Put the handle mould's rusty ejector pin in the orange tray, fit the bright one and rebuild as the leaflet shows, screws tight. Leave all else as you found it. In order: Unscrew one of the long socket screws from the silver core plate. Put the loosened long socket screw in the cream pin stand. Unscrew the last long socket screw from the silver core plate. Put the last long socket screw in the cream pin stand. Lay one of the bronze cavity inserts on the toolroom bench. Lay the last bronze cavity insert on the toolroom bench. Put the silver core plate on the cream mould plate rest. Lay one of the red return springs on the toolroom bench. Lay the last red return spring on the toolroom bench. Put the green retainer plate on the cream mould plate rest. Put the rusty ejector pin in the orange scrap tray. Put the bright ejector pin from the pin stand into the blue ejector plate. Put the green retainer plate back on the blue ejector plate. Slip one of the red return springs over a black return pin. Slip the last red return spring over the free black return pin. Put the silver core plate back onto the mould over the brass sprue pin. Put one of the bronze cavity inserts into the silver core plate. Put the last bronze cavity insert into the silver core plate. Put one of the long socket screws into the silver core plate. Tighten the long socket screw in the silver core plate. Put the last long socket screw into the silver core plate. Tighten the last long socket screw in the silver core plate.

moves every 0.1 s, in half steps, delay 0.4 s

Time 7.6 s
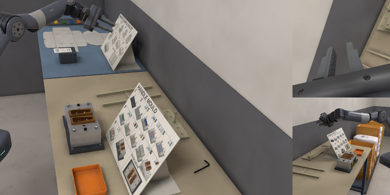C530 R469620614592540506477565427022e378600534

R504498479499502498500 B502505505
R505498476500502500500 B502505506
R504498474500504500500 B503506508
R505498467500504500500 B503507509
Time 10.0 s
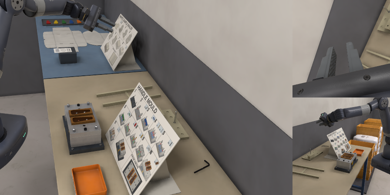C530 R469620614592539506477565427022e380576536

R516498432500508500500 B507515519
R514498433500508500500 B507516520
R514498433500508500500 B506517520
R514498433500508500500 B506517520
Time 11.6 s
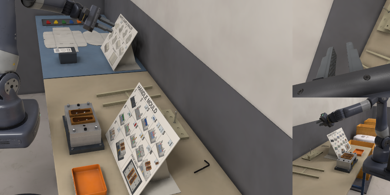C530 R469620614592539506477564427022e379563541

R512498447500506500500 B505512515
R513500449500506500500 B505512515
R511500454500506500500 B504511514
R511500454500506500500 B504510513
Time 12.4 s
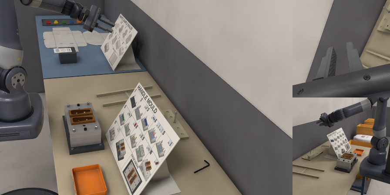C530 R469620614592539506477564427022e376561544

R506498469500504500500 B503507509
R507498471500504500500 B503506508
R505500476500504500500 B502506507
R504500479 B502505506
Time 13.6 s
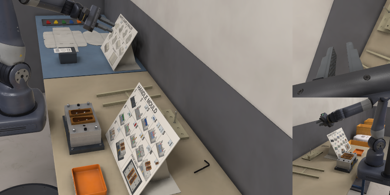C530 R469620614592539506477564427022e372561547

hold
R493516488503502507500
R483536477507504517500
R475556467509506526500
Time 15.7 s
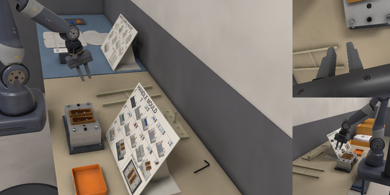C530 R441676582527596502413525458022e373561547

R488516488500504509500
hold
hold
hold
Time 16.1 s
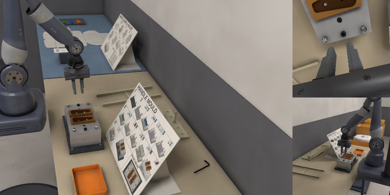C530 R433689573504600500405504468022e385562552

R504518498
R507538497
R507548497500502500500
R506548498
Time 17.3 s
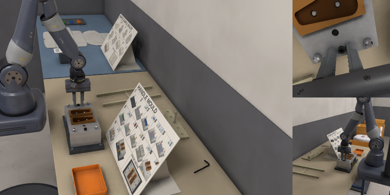C530 R433704572500600500404500471022e402567559

hold
R500498500500492500500
R500498500500454500500
R500498500500412500500
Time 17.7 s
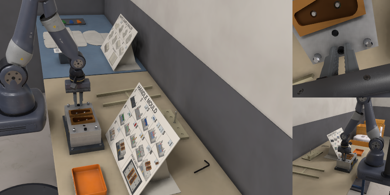C530 R433704572500600501404500471012e402567559

R500498500499394498500
R500498500499392498500
R499498498500390500500
R499498498500390500500
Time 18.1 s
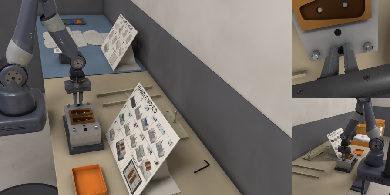C530 R433704572500600501414500448012e402567559

R499498498500392500500
R499498498500390500500
R499498498500390500500
R499498498500392500500
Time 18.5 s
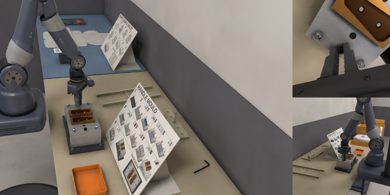C530 R433704572500600500480500402012e402567559

R499498498499390498500
R499498498499388498500
R501498497499390498500
R501498497500392500500
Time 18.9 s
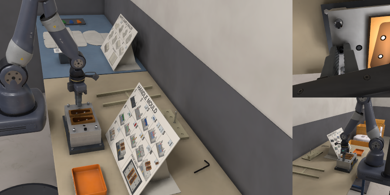C530 R433704572500600501559500419012e402567559

R501498497499390498500
R501498497499388498500
R501498497499390498500
R501498497499390498500
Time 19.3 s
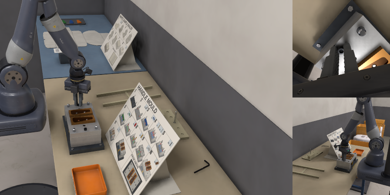C530 R433704572500600501599500490012e402567559

R501498497499390498500
R501498497499390498500
R501498497499388498500
R501498497500404500514
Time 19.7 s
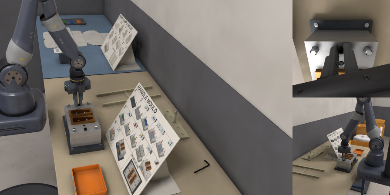C530 R433704572500600500574500567012e402567559

R501498497500484500505
R501498497500566500500
R500500500500604500500
R500500500500610500500
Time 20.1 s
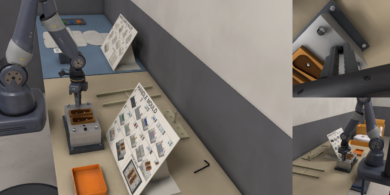C530 R433704572500600500501500600012e402567559

R499500498500610500500
R499500498500610500500
R499500498500612500500
R500500500500610500500
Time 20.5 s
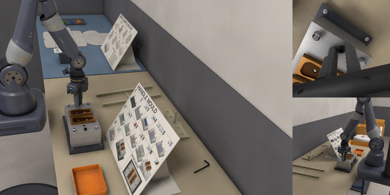C530 R433704572500600500546500589017e402567558

R500498500500610500500
R500498500500610500500
R499500498500610500500
R499500498500610500500
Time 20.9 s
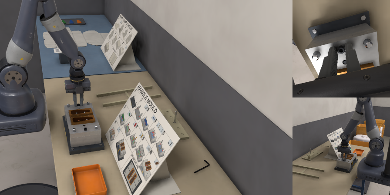C530 R433704572500600500597500525017e402567558

R499500498501610502500
R500500500501610502500
R500500500500612500500
R499498498500610500500
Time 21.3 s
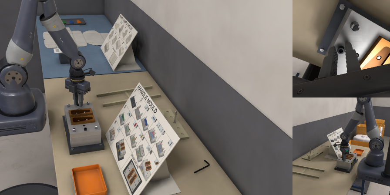C530 R433704572501600500584500445017e402567559

R499498498500608500500
R499500498500610500500
R500500500500608500500
R500500500502610499500
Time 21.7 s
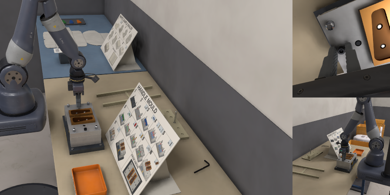C530 R433704572500600500516500401017e402567559

R499498498502610499500
R499498498500610500500
R499500498500610500500
R500500500500610500500
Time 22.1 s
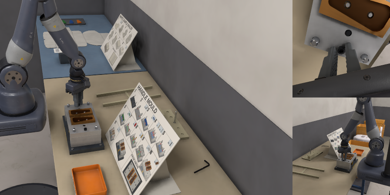C530 R433704572500600500437500422017e402567559

R499500498500610500500
R499500498500610500500
R500500500500610500500
R500498500500604500500
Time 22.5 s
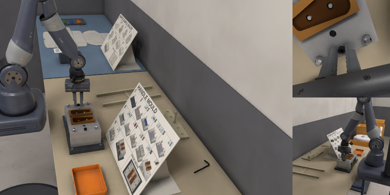C530 R433704572500600500400501495017e402567558

R499498498500564500500
hold
hold
R500500500
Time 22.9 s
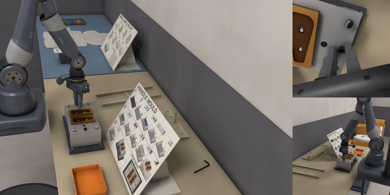C530 R433704572500600500429500570017e402567559

R500500500502492499483
R500500500502454499500
R499500498500412500500
R501500497500394500500
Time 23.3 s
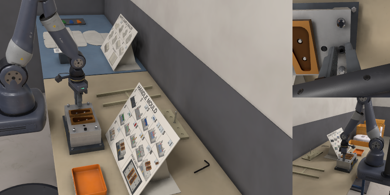C530 R433704572500600500443500582017e402567559

R501500497500390500500
R501500497499390498500
R501500497499390498500
R501500497499390498500
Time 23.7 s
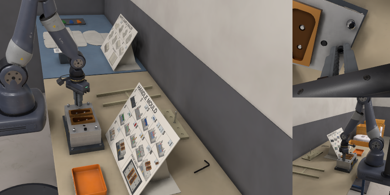C530 R433704572500600501413500549011e402567558

R501500497499388498500
R501500497499390498500
R501500497499390498500
R501500497500388500500
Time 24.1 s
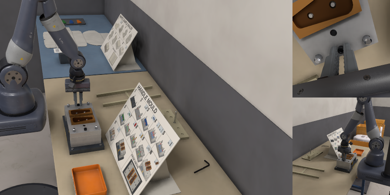C530 R433704572500600501409500459011e402567558

R501500497500388500500
R501500497499390498500
R501500497499390498500
R501500497499390498500
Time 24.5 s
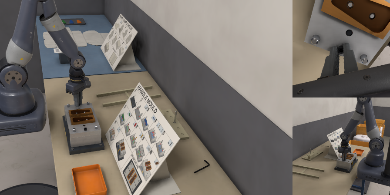C530 R433704572500600501460501408011e402567558

R501500497500390500500
R501500497499390498500
R501500497499388498500
R501500497499390498500
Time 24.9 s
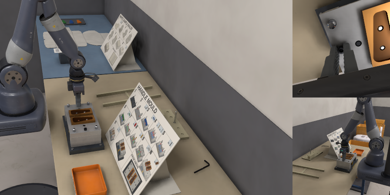C530 R433704572500600501541500409011e402567558

R501500497499390498500
R502500499499390498500
R502500499499390498500
R501500497499388498500
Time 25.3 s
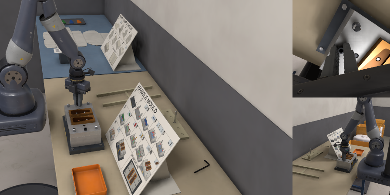C530 R433704572500600501595500470011e402567558

R501500497499390498500
R499500498499392498500
R499500498499390498500
R499500498500390500500
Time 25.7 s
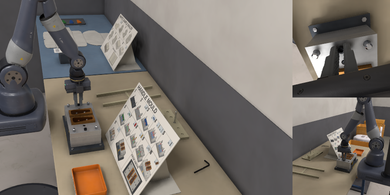C530 R433704572500600501586500551011e402567558

R499500498500406500514
R499500498500484500506
R499500498500566500500
R500498500500604500500
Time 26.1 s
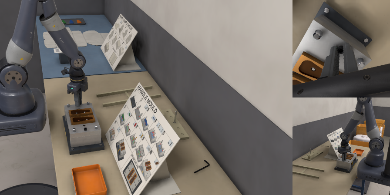C530 R433704572500600500520500598011e402567558

R500498500500610500500
R501500497500610500500
R501500497500610500500
R500500500500612500500
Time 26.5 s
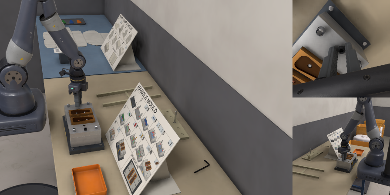C530 R433704572500600500526500597017e402567558

R498500501502610499500
R499500498502610499500
R499498498501610502500
R500498500501610502500
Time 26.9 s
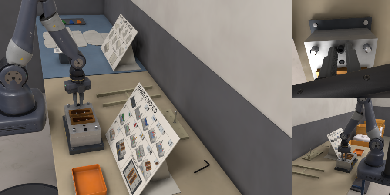C530 R434704572500600500589500545017e402567558

R500500500500610500500
R499500498500610500500
R499500498500610500500
R499500498500610500500
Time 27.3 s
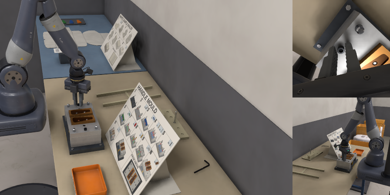C530 R433704572500600500593500464017e402567558

R500500500500610500500
R499498498503612501500
R499498498502610499500
R499500498500608500500
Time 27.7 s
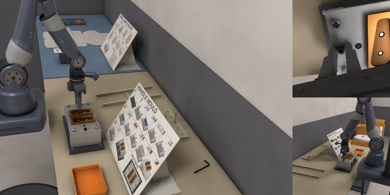C530 R433704572501600500536500407017e402567558

R500500500500610500500
R500500500500610500500
R500500500500610500500
R499500498501610502500
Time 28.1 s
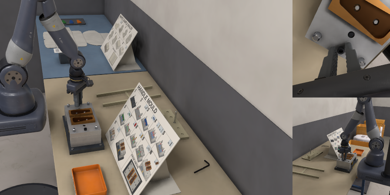C530 R433704572501600500455501411017e402567558

R499498498502612499500
R499498498502610499500
R500500500500608500500
R500500500500610500500
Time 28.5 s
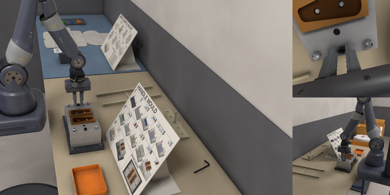C530 R433704572500600500403500474017e402567559

R499500498500602500500
R499500498500564500500
hold
hold
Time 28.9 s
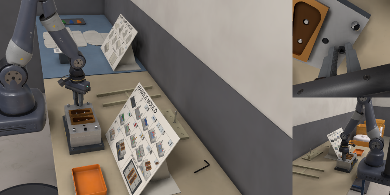C530 R433704572500600500416500554017e402567558

R499498498500500500500
hold
R499500498500492500483
R500500500500452500500
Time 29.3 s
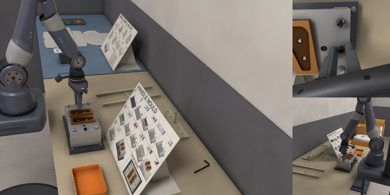C530 R433704572501600500443500582017e402567558

R500500500500412500500
R501500497500394500500
R501500497500390500500
R501500497500390500500
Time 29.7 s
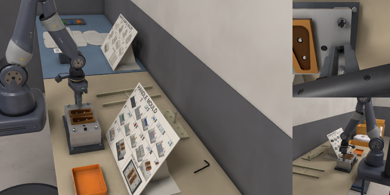C530 R433704572501600500437500578012e402567558

R501500497500390500500
R501500497500390500500
R501500497500390500500
R501500497500388500500
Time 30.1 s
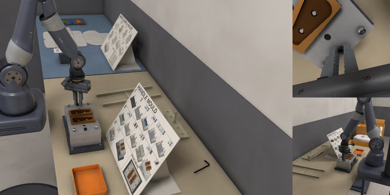C530 R433704572500600500400500500012e402567558

R501500497499390498500
R501500497499390498500
R501500497500390500500
R501500497500390500500
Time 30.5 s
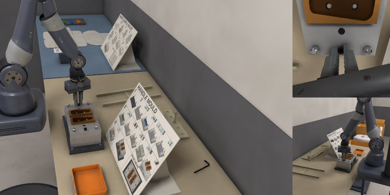C530 R433704572500600500426500433012e402567558

R501500497499390498500
R501500497499390498500
R501500497500388500500
R501500497500390500500
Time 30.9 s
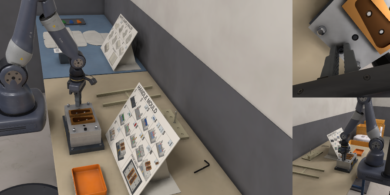C530 R433704572500600501501501400012e402567558

R501500497499390498500
R501500497499390498500
R501500497499390498500
R501500497499390498500
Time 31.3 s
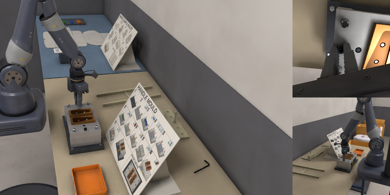C530 R433704572500600501575501433012e402567558

R501500497499390498500
R501500497499390498500
R501500497499388498500
R501500497499390498500
